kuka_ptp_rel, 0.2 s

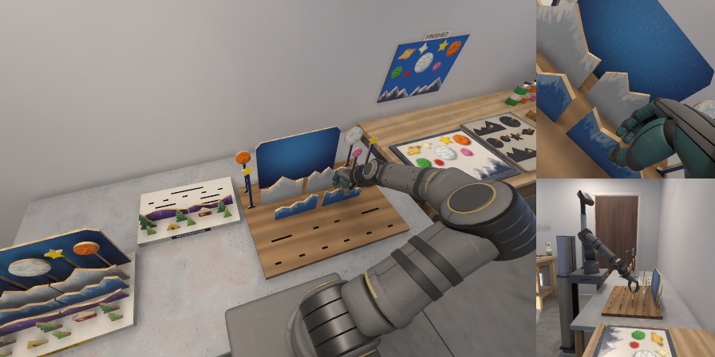R joints 89 49 53 109 -26 15 -32, 440 -263 98, 0 1 -100, 100 1 0, 17, tips 13 25 105, 17 54 106, 3 54 105. Torso joints 591. Base. Head -18 49. Camera 13 134 760, 62 -20 -75, -31 -95 0

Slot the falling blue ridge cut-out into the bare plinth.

PTP_REL {A1 -0.48, A2 0.58, A3 -0.75, A4 -0.01, A5 -0.29, A6 -0.73, A7 -0.07}
GRIP(17.3)
